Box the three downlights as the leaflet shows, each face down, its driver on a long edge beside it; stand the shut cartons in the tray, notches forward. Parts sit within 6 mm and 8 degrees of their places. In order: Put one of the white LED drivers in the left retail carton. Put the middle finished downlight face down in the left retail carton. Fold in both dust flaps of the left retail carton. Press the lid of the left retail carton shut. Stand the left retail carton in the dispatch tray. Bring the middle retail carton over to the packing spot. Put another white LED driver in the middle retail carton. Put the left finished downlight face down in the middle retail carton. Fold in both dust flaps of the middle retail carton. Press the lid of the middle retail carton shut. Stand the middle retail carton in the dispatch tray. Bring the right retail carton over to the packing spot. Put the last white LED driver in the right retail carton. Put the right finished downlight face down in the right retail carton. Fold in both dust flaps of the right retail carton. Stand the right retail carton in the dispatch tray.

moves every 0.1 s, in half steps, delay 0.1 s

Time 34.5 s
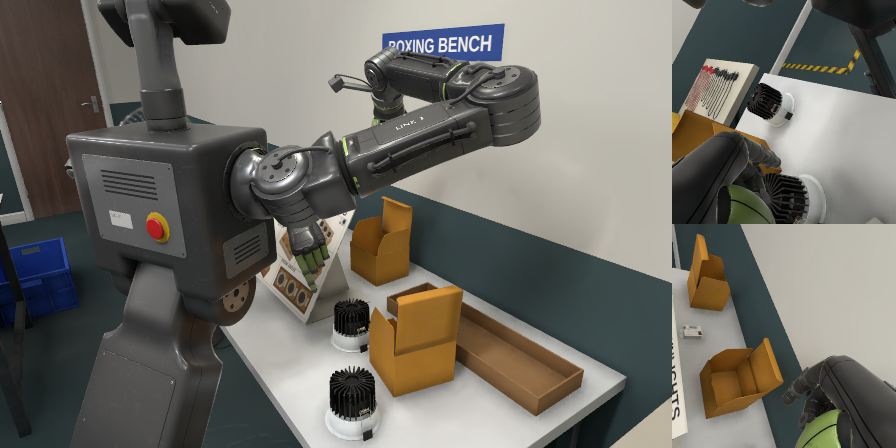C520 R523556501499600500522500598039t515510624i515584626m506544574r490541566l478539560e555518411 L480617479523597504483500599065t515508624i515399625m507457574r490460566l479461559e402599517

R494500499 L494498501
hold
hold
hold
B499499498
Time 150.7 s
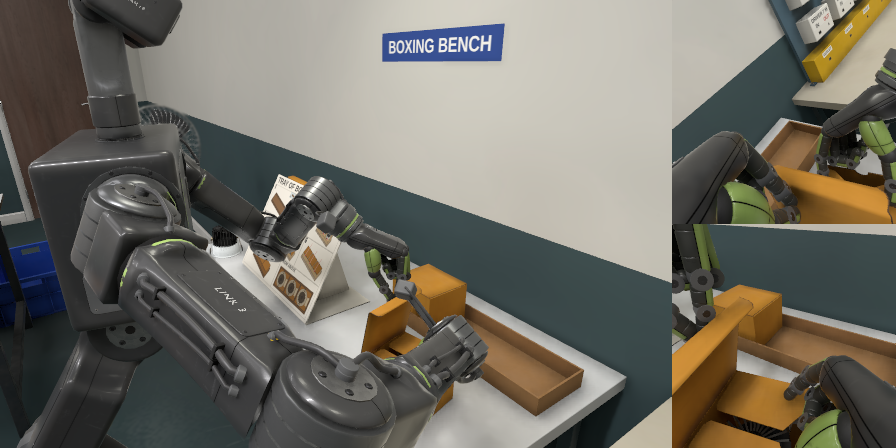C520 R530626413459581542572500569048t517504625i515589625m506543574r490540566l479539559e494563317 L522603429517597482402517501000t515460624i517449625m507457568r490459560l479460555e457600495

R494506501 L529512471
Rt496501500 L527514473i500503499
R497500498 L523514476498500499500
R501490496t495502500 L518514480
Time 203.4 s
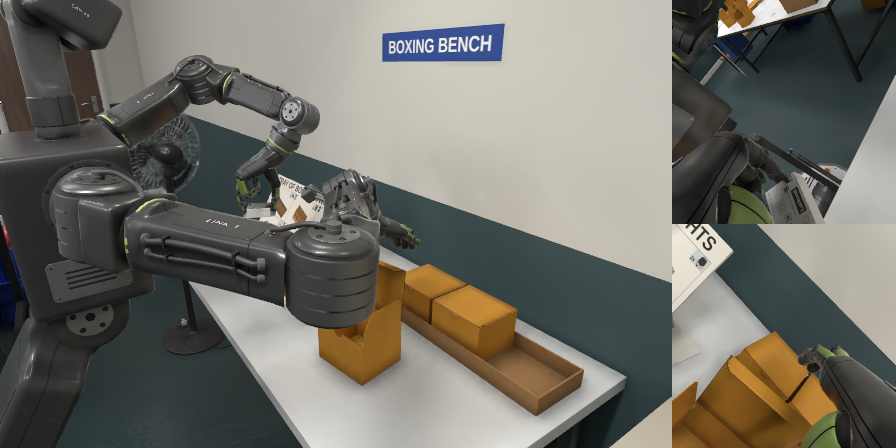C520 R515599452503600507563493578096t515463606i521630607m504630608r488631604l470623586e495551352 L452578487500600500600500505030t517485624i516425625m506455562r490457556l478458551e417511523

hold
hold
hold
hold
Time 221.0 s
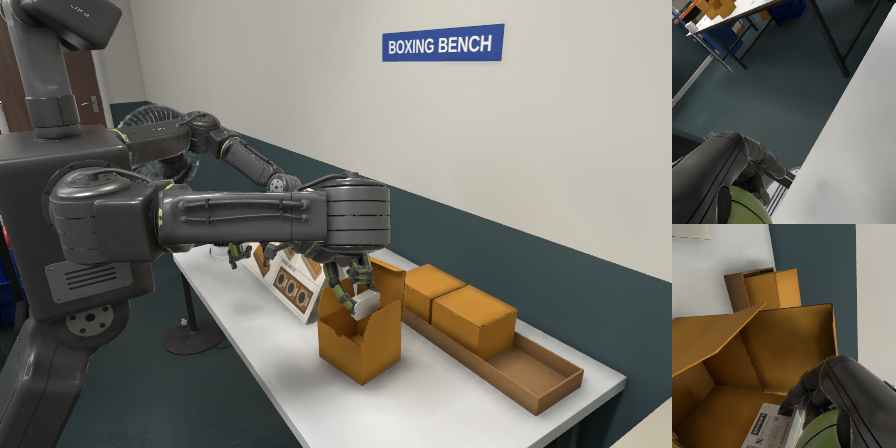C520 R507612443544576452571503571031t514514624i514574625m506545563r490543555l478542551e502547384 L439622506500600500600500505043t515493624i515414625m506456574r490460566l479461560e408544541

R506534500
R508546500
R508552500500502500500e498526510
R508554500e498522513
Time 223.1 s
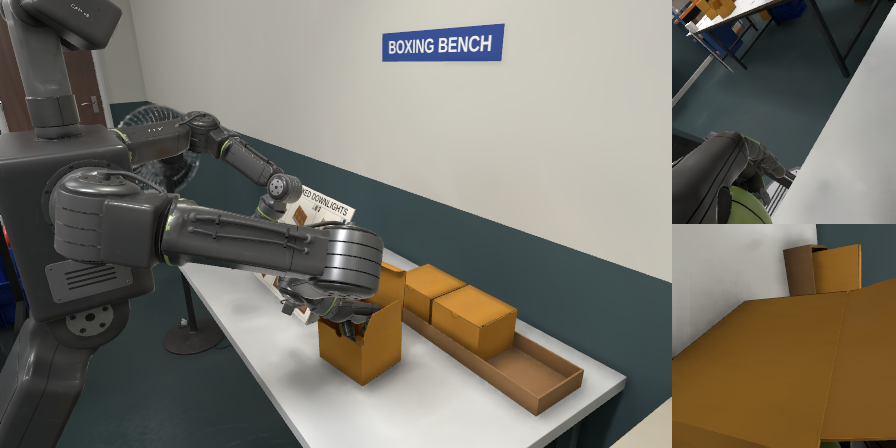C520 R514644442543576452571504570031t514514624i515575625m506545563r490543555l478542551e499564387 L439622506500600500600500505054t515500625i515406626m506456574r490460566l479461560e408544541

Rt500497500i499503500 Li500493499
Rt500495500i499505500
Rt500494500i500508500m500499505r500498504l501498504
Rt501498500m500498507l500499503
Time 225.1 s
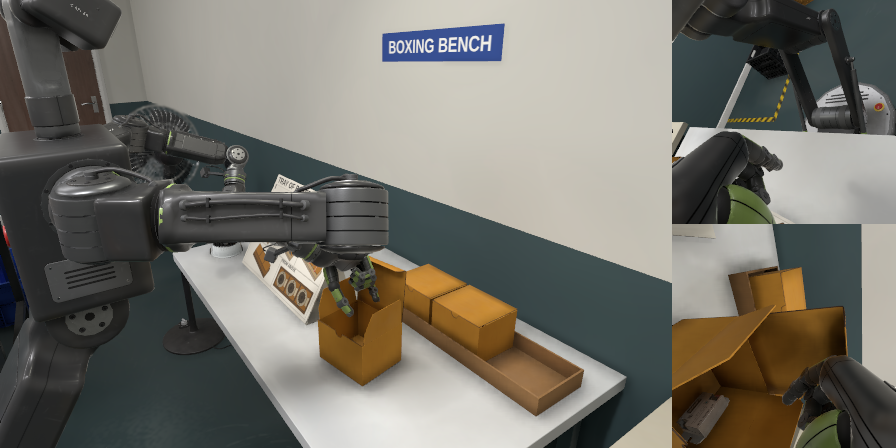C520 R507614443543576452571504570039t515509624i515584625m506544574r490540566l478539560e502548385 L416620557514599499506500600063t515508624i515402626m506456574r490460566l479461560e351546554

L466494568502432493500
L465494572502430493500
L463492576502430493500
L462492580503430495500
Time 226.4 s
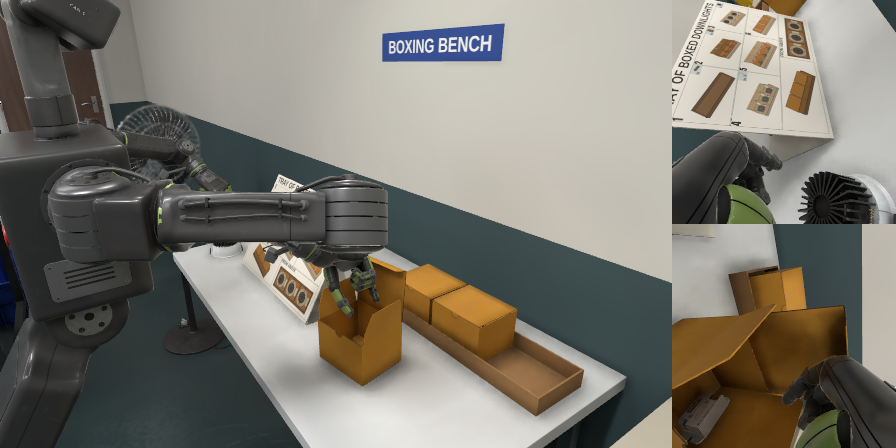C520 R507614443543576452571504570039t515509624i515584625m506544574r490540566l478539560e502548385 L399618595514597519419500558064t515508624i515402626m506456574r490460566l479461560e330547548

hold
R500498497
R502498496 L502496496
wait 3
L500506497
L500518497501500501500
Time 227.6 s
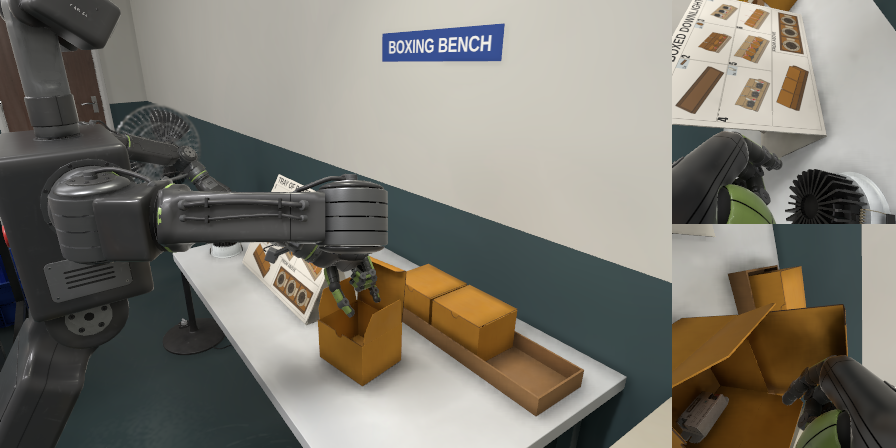C520 R507614443543576452571504570039t515509624i515584625m506544574r490540566l478539560e502548385 L400626594513597520419499559064t515508624i515401626m506456574r490460566l479461560e333549549

L500540497
L499528499
L500514497
L500506497
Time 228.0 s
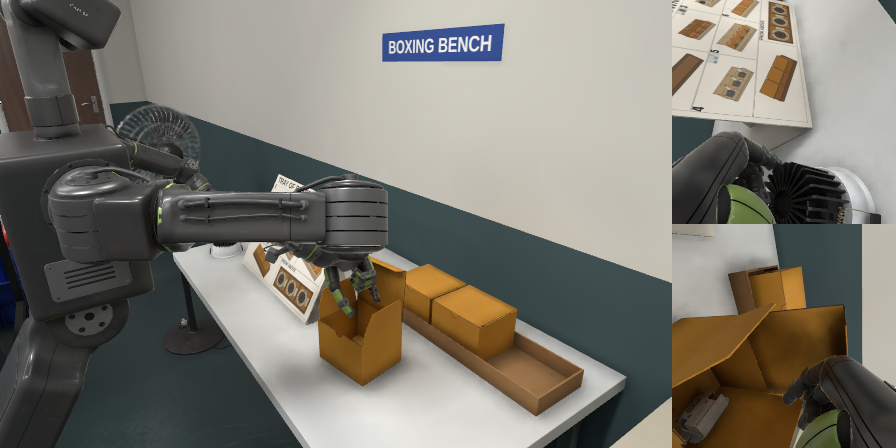C520 R507614443543576452571504570039t515509624i515584625m506544574r490540566l478539560e502548385 L400634594513597519418499558064t515508624i515400626m506456574r490460566l479461560e336551550

Li500498499
hold
Li500497499
Li499496499
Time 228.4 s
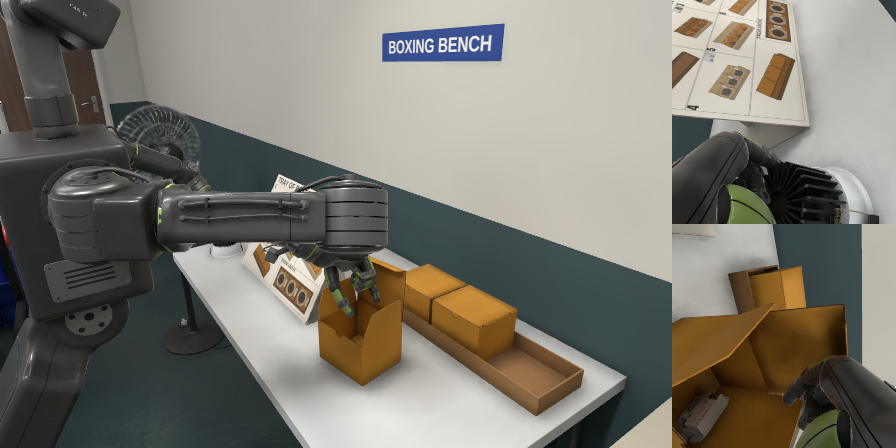C520 R507614443543576452571504570039t515509624i515584625m506544574r490540566l478539560e502548385 L400635594513597520419499558064t515508624i515402626m506456574r490460566l479461560e336551550

Li499495498
Li500498499
Lt499495500i500505500
Li500508501
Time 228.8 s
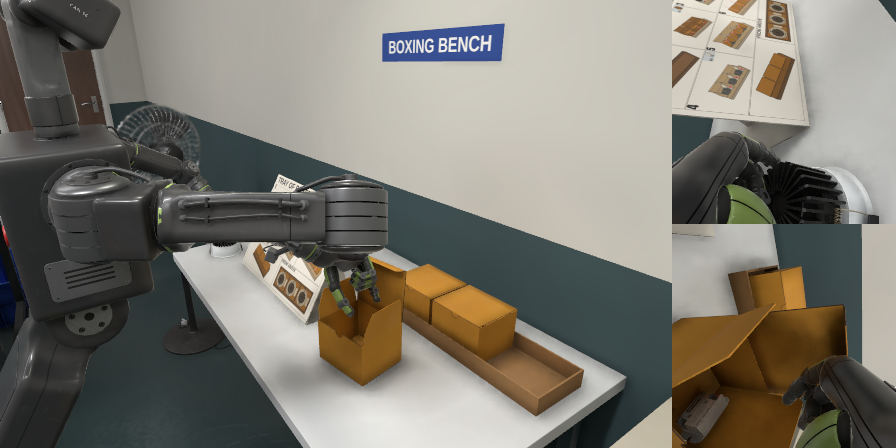C520 R507614443543576452571504570039t515509624i515584625m506544574r490540566l478539560e502548385 L400635594513597520418499558065t515508624i515398625m506456574r490460566l479461560e336551550

Lt500496500i500507501
Lt500496500i500506500
Lt500496500i500505500
Lt500496500i500504500
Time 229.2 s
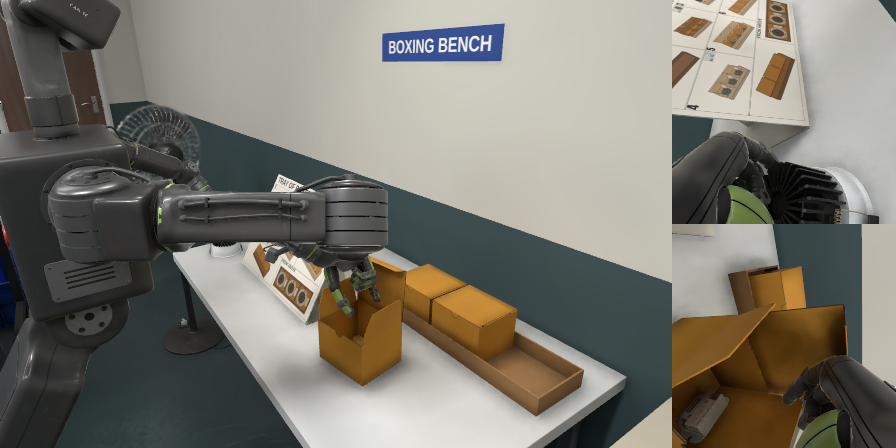C520 R507614443543576452571504570039t515509624i515584625m506544574r490540566l478539560e502548385 L400635594513597520418499558053t515501625i515409625m506456574r490460566l479461560e336551550

Lt500501500i500501500
Lt501487501i501514501m500500499r500500499l500500499
Lt501473500i502528499m500500497r500500497l501500497
Lt502461497i503538495
R499488493 L497494497t502462496m500500497r500500497l501499497
R504472486503500503500 L497490497m500500497r500500497l501499497
R507446475508500509500 L499476496m500500497
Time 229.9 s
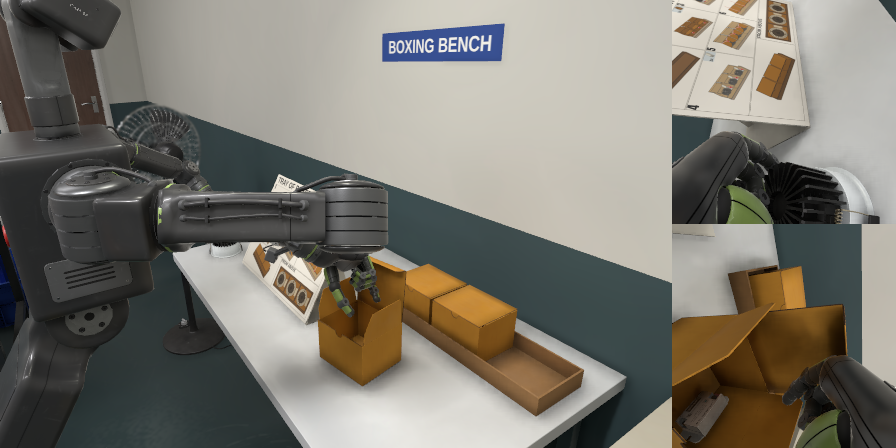C520 R507613443543576452571504570039t515509624i515584625m506544574r490540566l478539560e502548384 L400635594513597520418499558049t515498625i515411626m506456571r490460563l479461556e336551550

R511416461515498514500 L502456493i503537494m500500497r500500497l500500498
R514394450522498518500e480446384 L509436486
R514386444524498524500e466452372 L520416480m500500497r500499497l500500498
R516382443527498527500e453468373 L533402471
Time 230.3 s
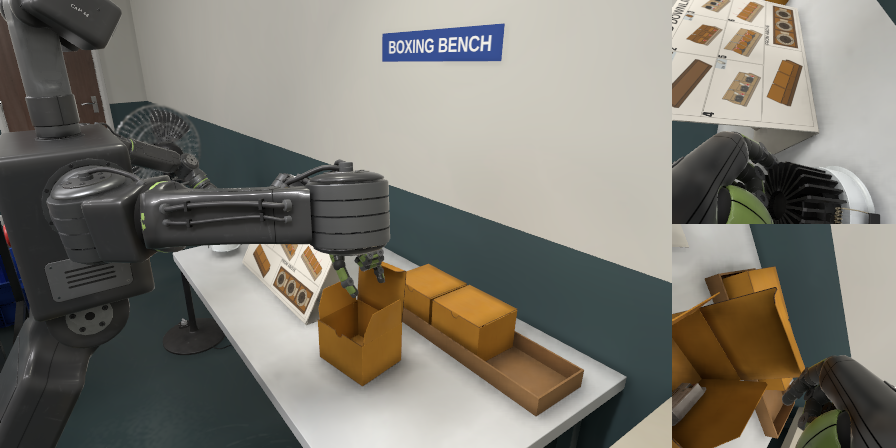C520 R509597436536584460570503571039t515509624i515584625m506544574r490540566l478539560e499539366 L401627593513597520418499558049t516498625i515411626m506456568r490460559l479460554e332549549

R519382446530498527500e446478385 L543398461t500463496m500500497l500499498
R519382446530498527500 L551396455m500499497r499499498
R517382447527498527500 L554396452499502501500
R517384447525498526500 L554398446499498501500
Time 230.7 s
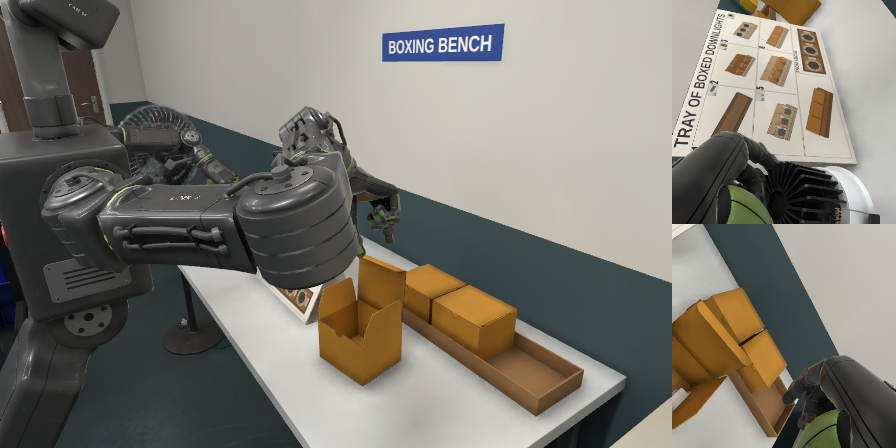C520 R513569424516597483568502573039t515509624i515584625m506544574r490540566l478539560e486534337 L411603584513597520418499558050t515498625i515411626m506456563r490459557l478459551e329545547

R516392448523498523500 L554404438500488500500r500498499l500499500
R511410455517500517500 L552412429500474500500
R506436468509500510500 L550428421500456500500
R502464482505500506500 L547452415500448500500
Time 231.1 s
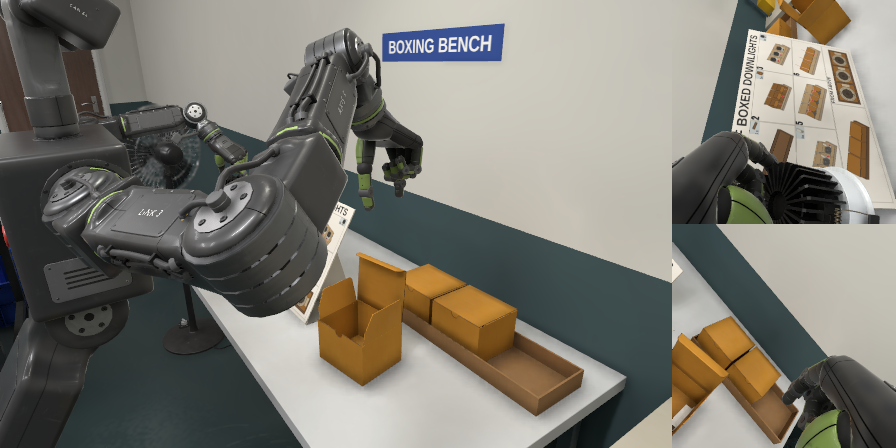C520 R515548415502600498567500574039t515509624i515584625m506544574r490540566l478539560e481533332 L423584571509597522411498546050t515498625i515411626m506455563r490457556l478458551e329544548

R502484493 L543480408500450500500
R500496497 L544506402500462500500e528488510
L548528398499478499500e543484515
L552536400499490499500
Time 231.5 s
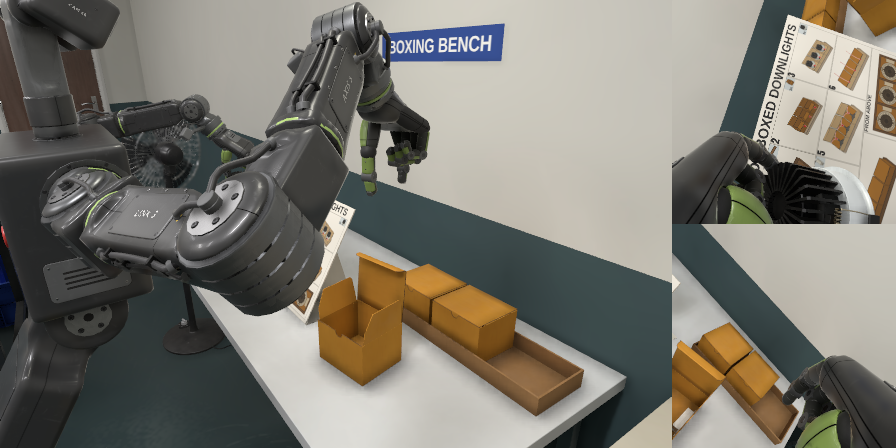C520 R516545413500600500567500574039t515509624i515584625m506544574r490540566l478539560e481533332 L432581553502597525402498518050t515498625i515411626m506455563r490457556l478458551e333542549

L555538405
L550528423
L536516447
L520506469
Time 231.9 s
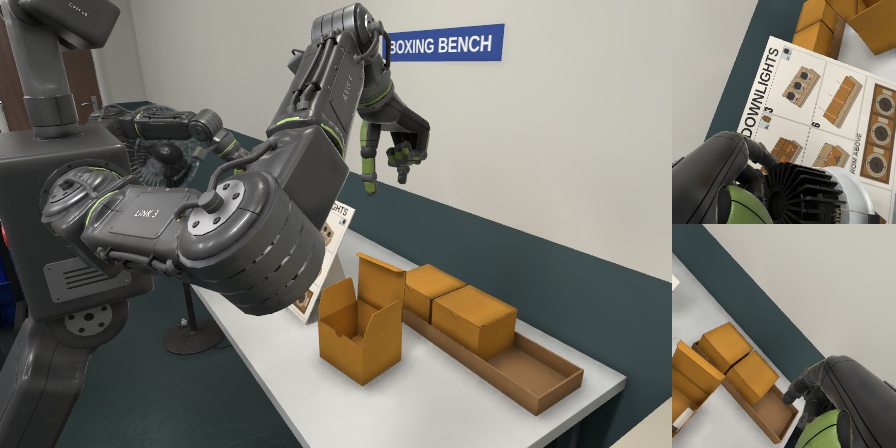C520 R516545413500600499567501574039t515509624i515584625m506544574r490540566l478539560e481533332 L444589532502597524401498514050t515498625i515411626m506455563r490457556l478458551e351540554

L506500486
hold
hold
hold
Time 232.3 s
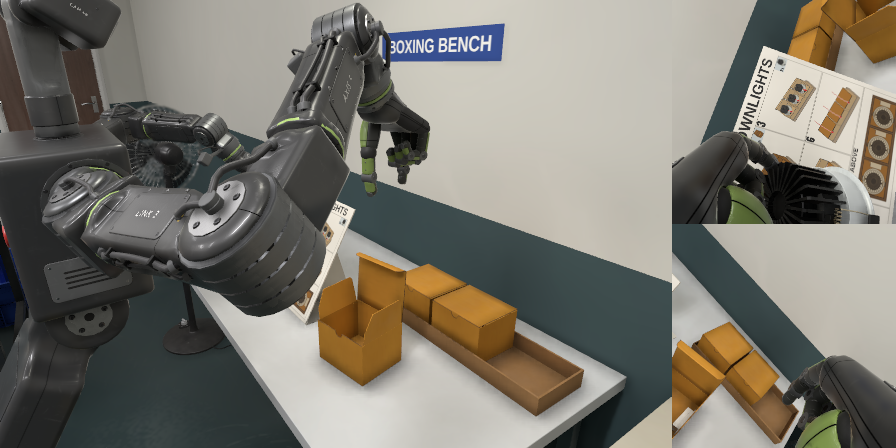C520 R516545413500600500567501574039t515509624i515584625m506544574r490540566l478539560e481533332 L446590529502597524401498514050t515498625i515411626m506455563r490457556l478458551e352540554

hold
hold
R497500500 L497498503
hold
R497498500
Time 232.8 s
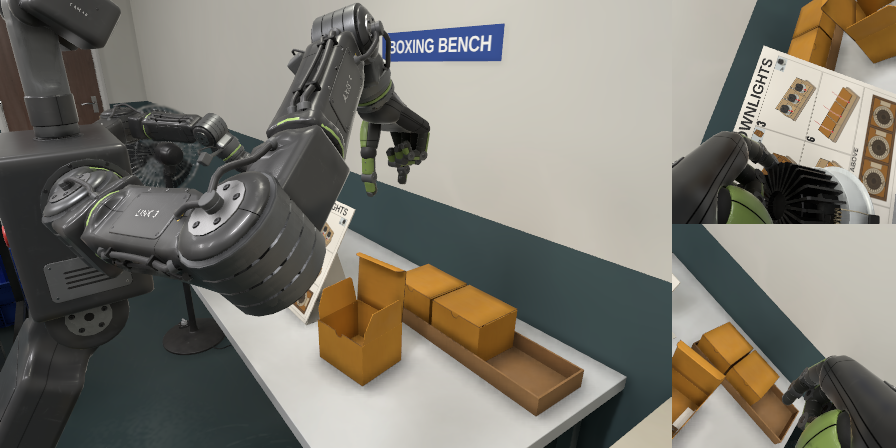C520 R516545413500600500567501574039t515509624i515584625m506544574r490540566l478539560e481533332 L446590530502597524401498514050t515498625i515411626m506455563r490457556l478458551e352540554

hold
hold
B500496500
B500485499
B499471499
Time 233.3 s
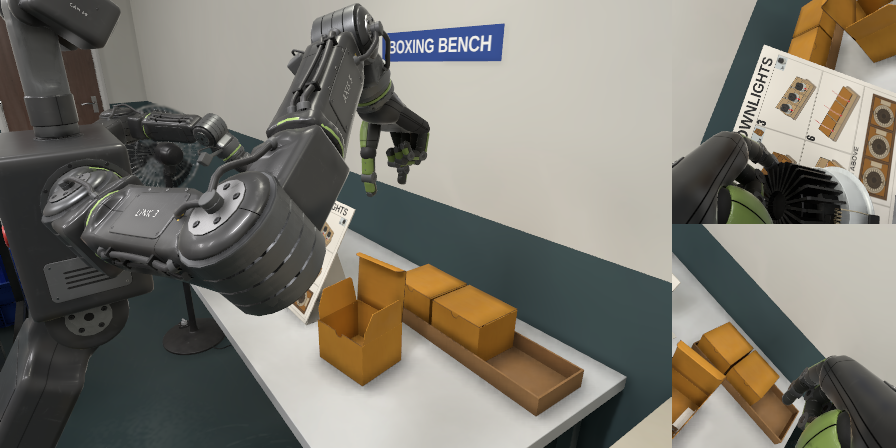C520 R516545413500600499568501574039t515509624i515584625m506544574r490540566l478539560e483533329 L446590529502597523401499514050t515498625i515411626m506455563r490457556l478458551e354540552

B499462499
B499461499
B500468499
B500482499
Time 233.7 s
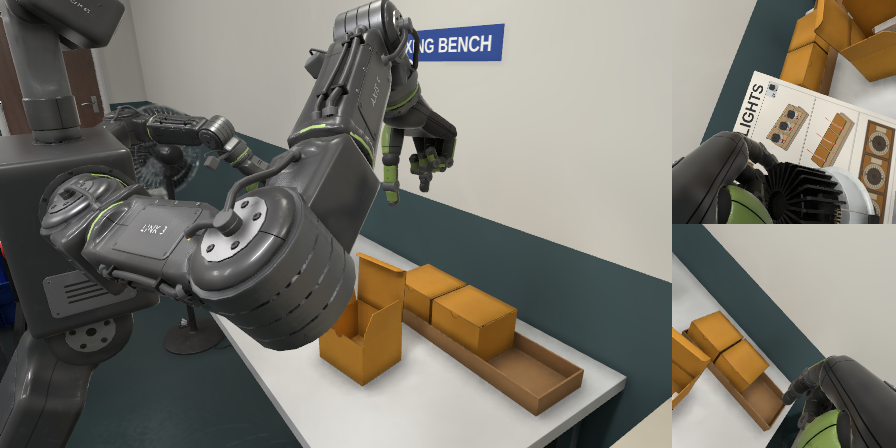C520 R526546397499600500568500573039t515509624i515584625m506544574r490540566l478539560e490533315 L456590514502597524401498515050t515498625i515411626m506455563r490457556l478458551e363540539

hold
hold
hold
hold
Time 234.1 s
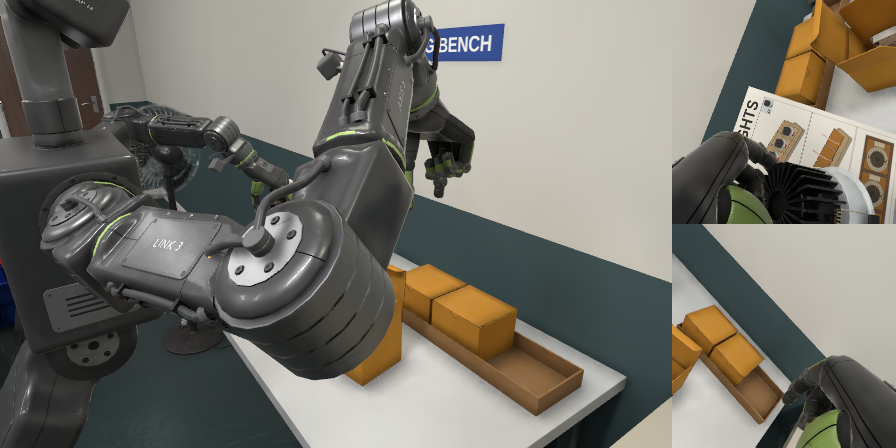C520 R526545397500600499568501574039t515509624i515584625m506544574r490540566l478539560e492532315 L457590513502597524401498514050t515498625i515411626m506455563r490457556l478458551e362540537

hold
hold
hold
hold
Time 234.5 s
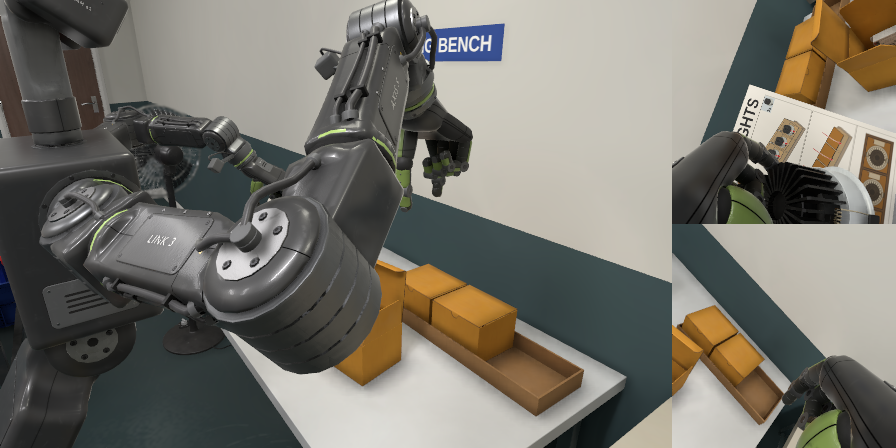C520 R526545395500600500568500573039t515509624i515584625m506544574r490540566l478539560e491533314 L457590512502597524401498515050t515498625i515411626m506455563r490457556l478458551e363540538

hold
L497498500
L504498483
L512498460
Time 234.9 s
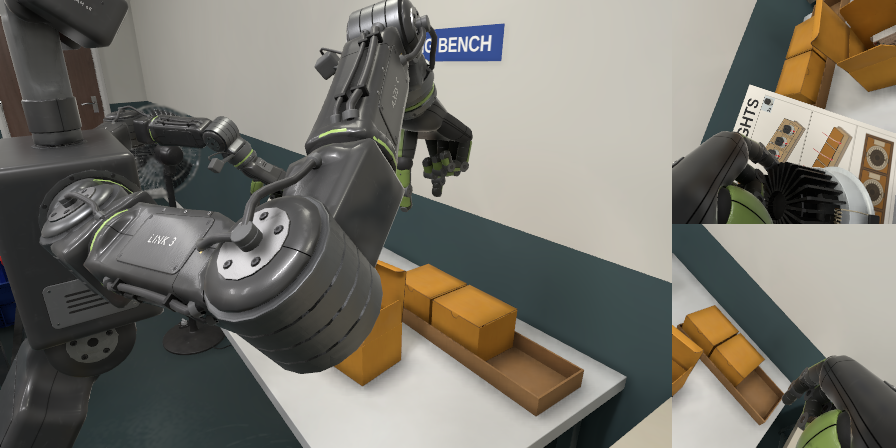C520 R526545396500600499568501573039t515509624i515584625m506544574r490540566l478539560e491533315 L457590513502597524401498514050t515498625i515411626m506455563r490457556l478458551e364540538

L523498433
L533500411
L539498397
L541494393e626484481
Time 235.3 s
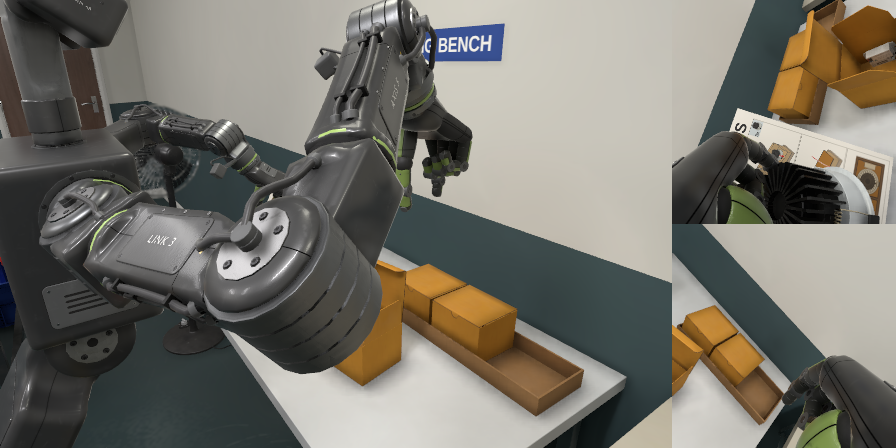C520 R526545396500600499568501573039t515509624i515584625m506544574r490540566l478539560e491533315 L463591497502597524401498515050t515498625i515411626m506455563r490457556l478458551e382539538

L545490392e629478470
L551488395500498500500e631478454
L559486401500490500500e632484440
L567484410500482497500e627486426
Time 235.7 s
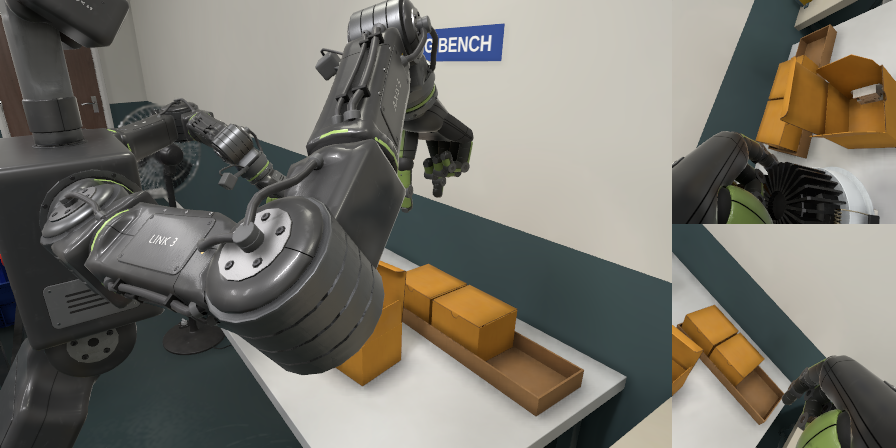C520 R526545396500600499568501573039t515509624i515584625m506544574r490540566l478539560e491533315 L472590476501597524401498514050t515498625i515411626m506455563r490457556l478458551e404535532

L576494418500466497500e625488409
L582504426500454497500
L583516433500454497500
L576524444500460497500
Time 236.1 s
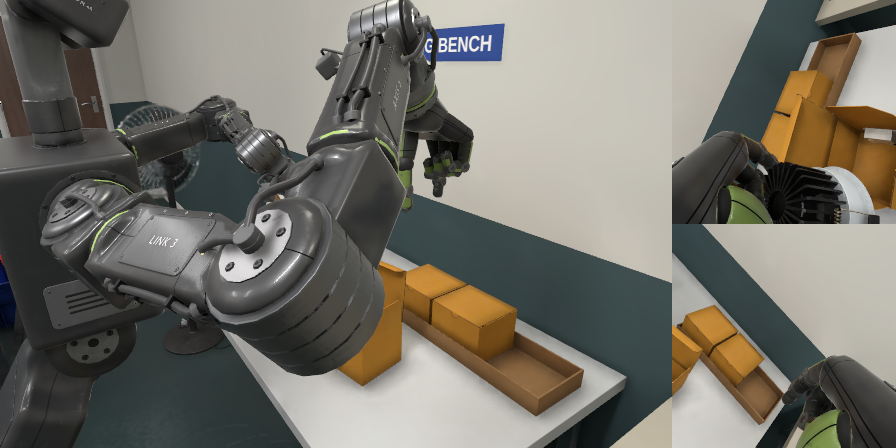C520 R526545396500600499568501573039t515509624i515584625m506544574r490540566l478539560e491533315 L489589458496597524401499490050t515498625i515411626m506455563r490457556l478458551e431533513

L556524463500472497500
L535516479500484497500t503464496
R494496503 L515508492
L500500500499498499500
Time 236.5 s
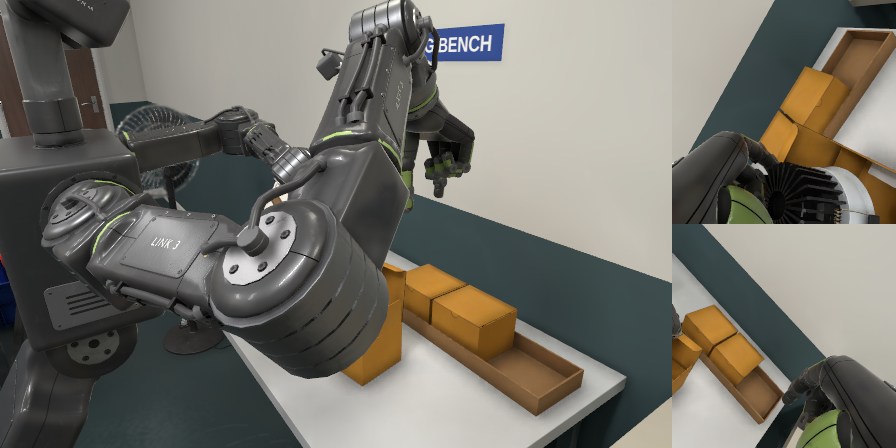C520 R526545396500600500568501573039t515509624i515584625m506544574r490540566l478539560e491533315 L503594448492597523406500467050t515498625i515411626m506455563r490457556l478458551e444538496

hold
hold
L500506503
L503518506503502500500
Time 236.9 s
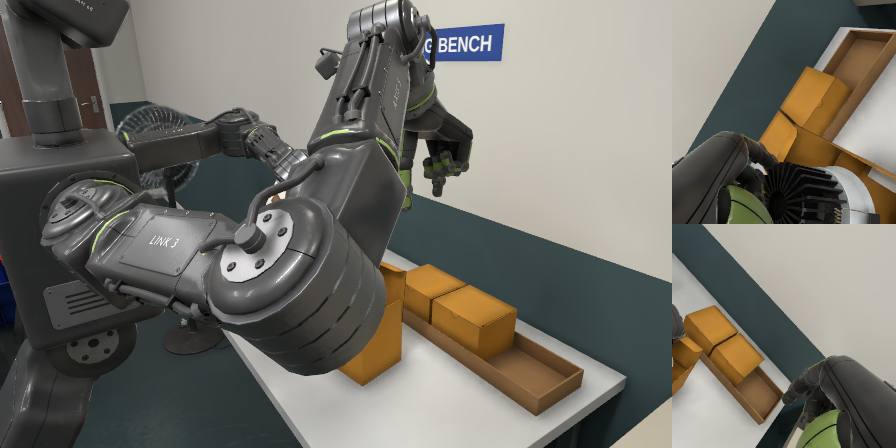C520 R526545396500600500568501573039t515509624i515584625m506544574r490540566l478539560e491533315 L503595448492597522406500467050t516498625i515411626m506455563r490457556l478458551e444538496

L505532509
L507544510501502501500t501463496
Re500500500 L504552510501502501500e501548499
L502552509
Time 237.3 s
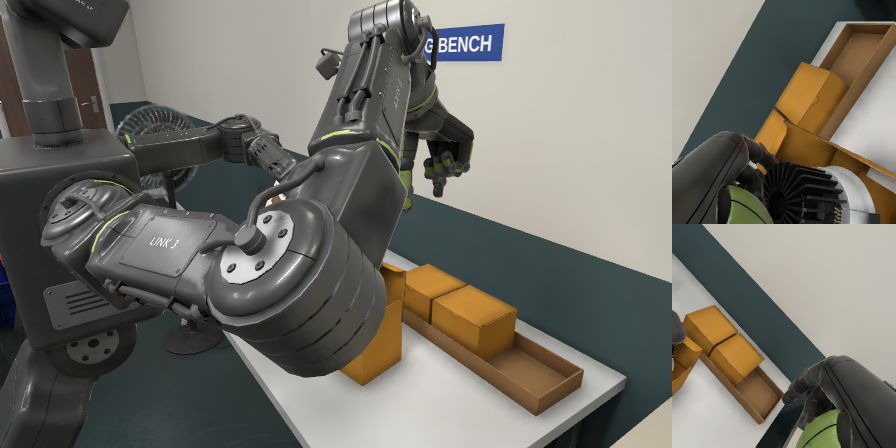C520 R526545396500600500568501573039t515509624i515584625m506544574r490540566l478539560e491533315 L505602450491597524405499468050t516498625i515411626m506455563r490457556l478458551e444542496

L498548507500504500500
L494544505501510499500
L491538505501518499500
L491532508500528500500
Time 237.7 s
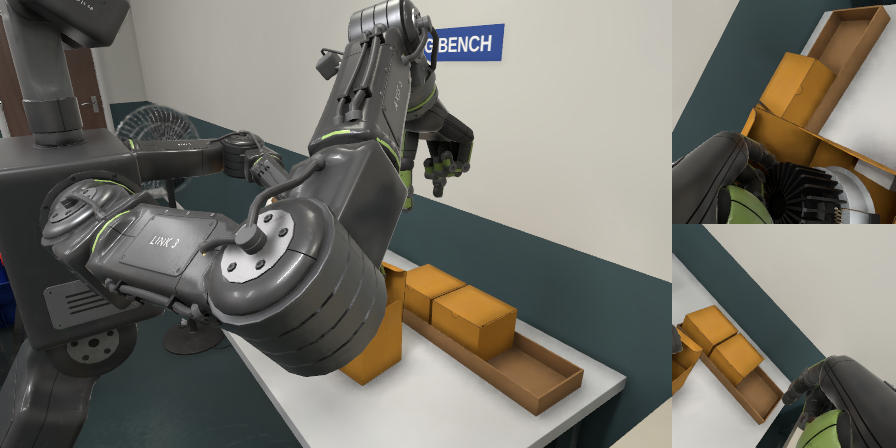C520 R526545396500600500568501573039t515509624i515584625m506544574r490540566l478539560e491533315 L505613451492597525404499472050t516498625i515411626m506455563r490457556l478458551e444551497

L491530508500534500500
L493530504499536499500
L494532503499532499500
L496532501500524500500t500463496e491512511
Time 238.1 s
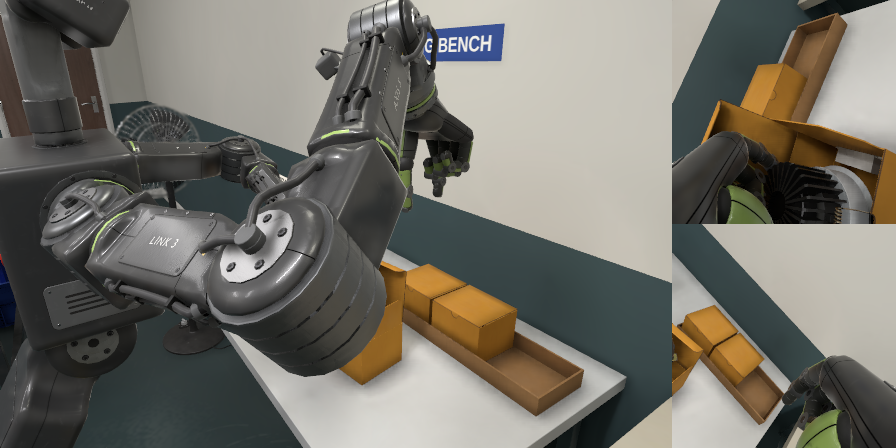C520 R526545396500600500568501573039t515509624i515584625m506544574r490540566l478539560e491533315 L504622452499597526400500498050t516498625i515411626m506455563r490457556l478458551e439555504

L499534501500516500500e496512504
L499536499500510500500e497516500
L497534500
L499526501499502499500
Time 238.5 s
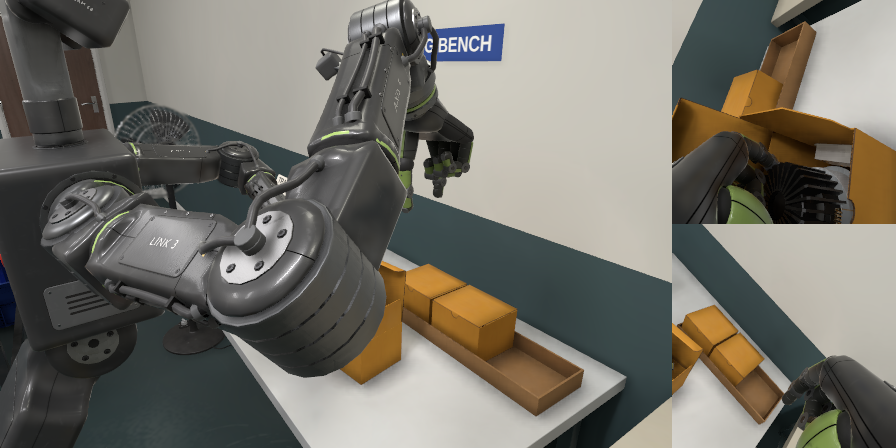C520 R526545396500600500568501573039t515509624i515584625m506544574r490540566l478539560e491533315 L504630452502596526400499510050t515498625i515411626m506455563r490457556l478458551e438558504

L497518500
L497508500
hold
L497498500
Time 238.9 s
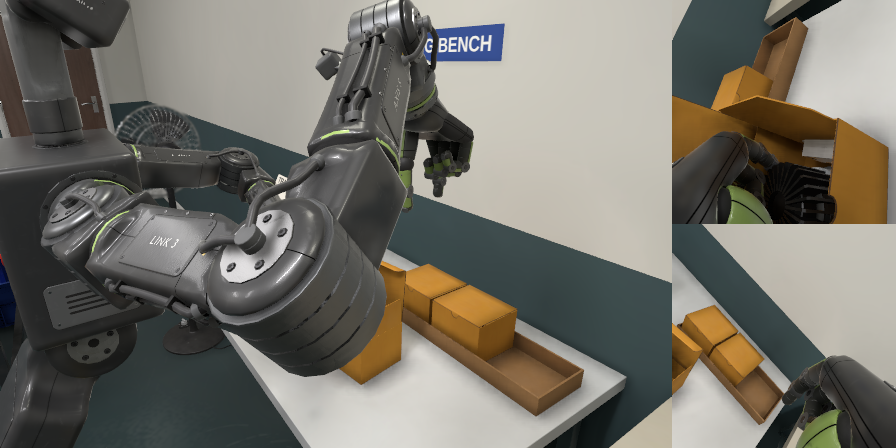C520 R526545396500600500568501573039t515509624i515584625m506544574r490540566l478539560e491533315 L504634452502597526401500510050t515498625i515411626m506455563r490457556l478458551e438560503

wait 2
Lt500481500i502519499
L497500503t501500500i500501500
Lt500502500i500498500
Lt500503500i500497500
L497498500
L497498500
R497502508500498500500 L497494500i500498500m500501502r500501502l500501501
R498512521500496500500 L496486498i500497500m500501506r500502504l501502503
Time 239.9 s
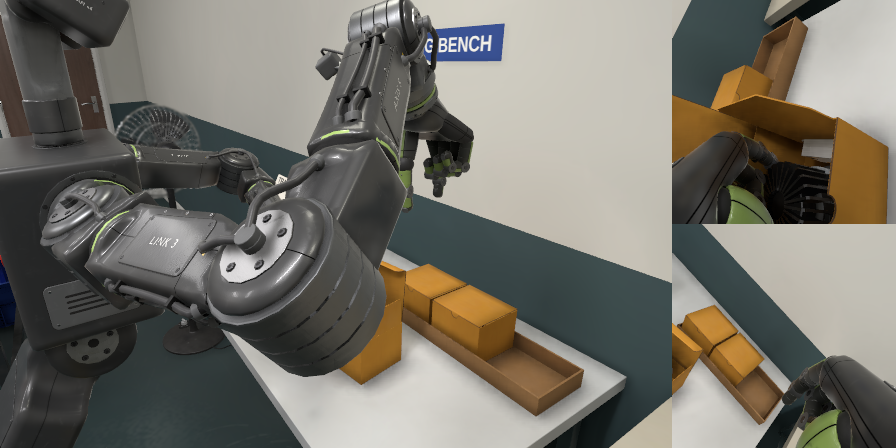C520 R526545396500600500568500574039t515509624i515584625m506544574r490540566l478539560e491533315 L504635452502597526401500510055t515502625i515407625m506455563r490457556l478458551e438561504

R499530544500492503500 L496470498m500502507r500503505l501502506
R501548569500486506500 L496454498t500501500m500501507r500501506l500500504
R503558589500478508500 L497438500m500500505l500500502e506458503
R502562595498474510500 L497424497m500499504r500499503l500500502
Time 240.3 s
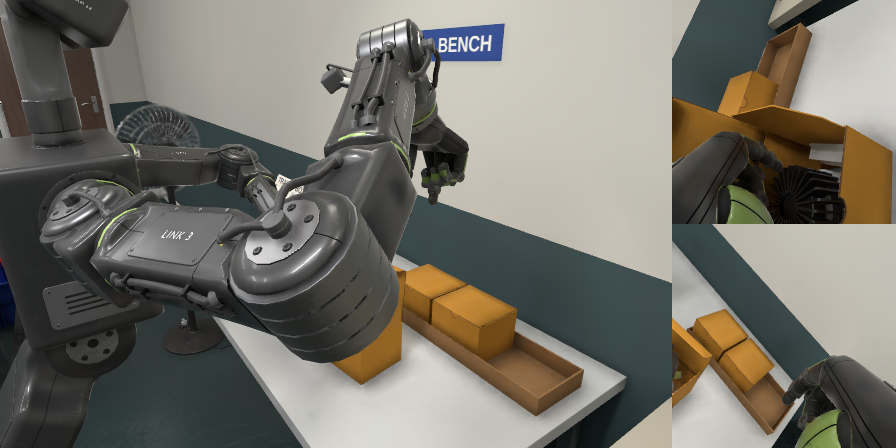C520 R527554407496600499561503579039t515509624i515584625m506544574r490540566l478539560e497533323 L504627452502597526401500510056t515502625i515404625m506457571r490459562l478460556e438555505

R504568596498470510500 L498418489503504503500r500500502
R504568596498468510500 L496422477508510503500r500500502
R501566596498466510500e539514588 L493436468517520504500l501500501
R502566598497466508500e535516595 L491454463527534503500r500501501l501500501
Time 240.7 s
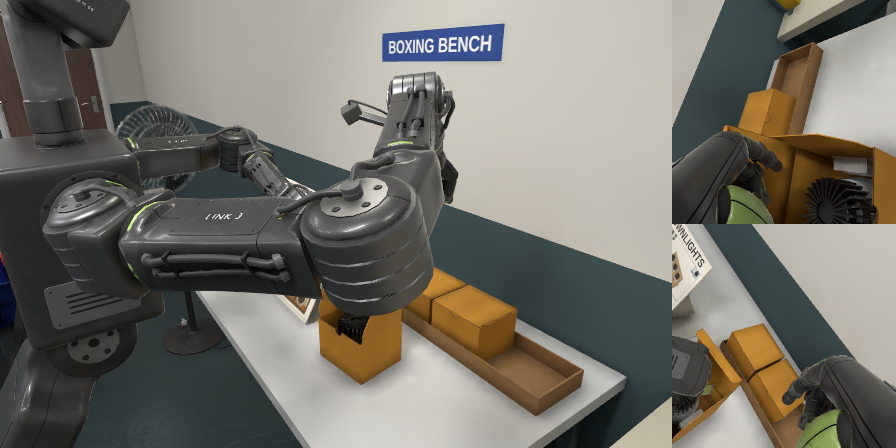C520 R528567426489599495544509590039t515509624i515584625m506544574r490540566l478539560e504534335 L504612450502596528401498513057t515503625i515404625m506456574r490459565l478460558e439547504

R502566598497468508500e530520605 L492472464533542500500
R501568599495468510500 L493486468537546496500l500500501
R501566596495472507500 L496496474537546493500e513486475
R501562594497476506500 L501502477536546489500e509524486
